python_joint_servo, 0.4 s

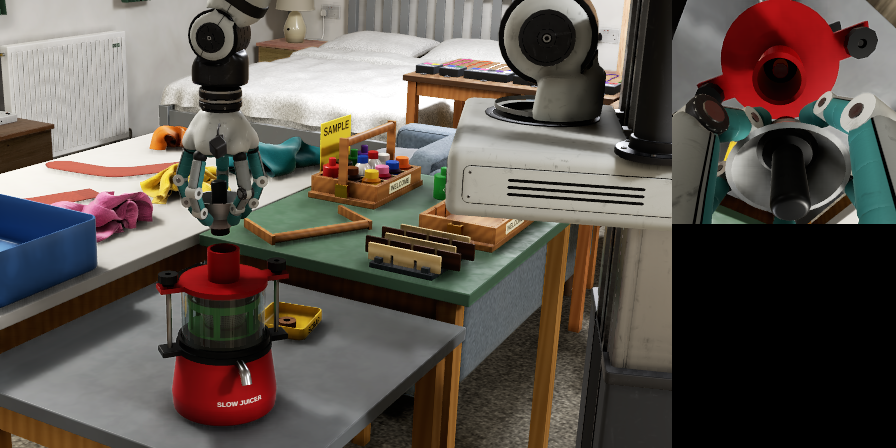R joints 4 27 122 0 31 36, 499 -30 288, 0 0 -100, 77 -63 0, 49, tips 0 -29 146, 31 -10 146, 20 28 146, -20 28 146, -28 -9 146. Torso joints 839. Base. Camera 100 1291 712, 16 -94 -31, -98 -18 3
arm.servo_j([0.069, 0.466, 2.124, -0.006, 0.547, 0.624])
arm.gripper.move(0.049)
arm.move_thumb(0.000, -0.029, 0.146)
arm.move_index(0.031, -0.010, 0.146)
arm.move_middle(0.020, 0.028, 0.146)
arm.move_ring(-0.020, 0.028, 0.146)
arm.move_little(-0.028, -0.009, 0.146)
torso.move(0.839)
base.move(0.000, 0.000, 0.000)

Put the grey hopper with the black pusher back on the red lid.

arm.servo_j([-0.019, 0.444, 2.167, 0.004, 0.532, 0.702])
arm.gripper.move(0.034)
arm.move_thumb(0.000, -0.016, 0.141)
arm.move_index(0.015, -0.003, 0.138)
arm.move_middle(0.008, 0.011, 0.138)
arm.move_ring(-0.009, 0.012, 0.139)
arm.move_little(-0.010, -0.002, 0.138)
